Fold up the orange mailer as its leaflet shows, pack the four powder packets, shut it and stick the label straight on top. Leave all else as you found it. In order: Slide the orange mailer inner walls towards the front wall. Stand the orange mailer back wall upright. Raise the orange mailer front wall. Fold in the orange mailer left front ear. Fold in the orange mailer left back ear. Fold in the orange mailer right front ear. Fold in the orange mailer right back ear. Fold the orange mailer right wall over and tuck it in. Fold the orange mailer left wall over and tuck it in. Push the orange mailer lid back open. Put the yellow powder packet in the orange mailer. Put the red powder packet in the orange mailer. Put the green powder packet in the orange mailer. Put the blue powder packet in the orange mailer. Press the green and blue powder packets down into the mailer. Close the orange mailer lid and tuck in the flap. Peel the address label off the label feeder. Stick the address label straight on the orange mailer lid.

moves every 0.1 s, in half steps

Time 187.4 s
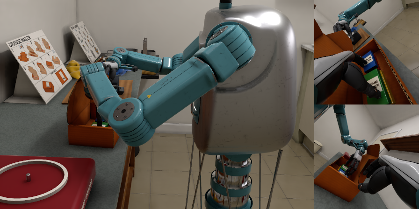C520 R451600572482576438479435427029t515524624i521567625m504570626e530589628 L454616529499600502512502401089t515506624i521401625m504403625e488581442

R513504463496506502500i501502501
R507502461496506500500i501503501 Lt500496500
R501502460 Lm500497500
R497502460
R496502472 Lm500496500
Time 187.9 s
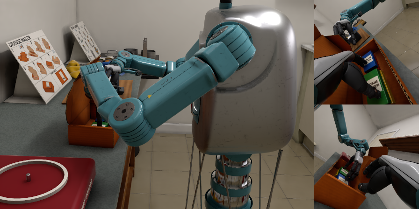C520 R452600563479574436476433430029t515524624i522570626m504567625e533593626 L454616529499600502512503401089t515506624i521401625m504402625e488581442

R496502494i500499500 Lt500495501
R496500528502496500500m500503501
R493500559502494500500m500503500
R480498572504490500500m500503500 Lm499497500
R469496565506488498500 Lt501495501
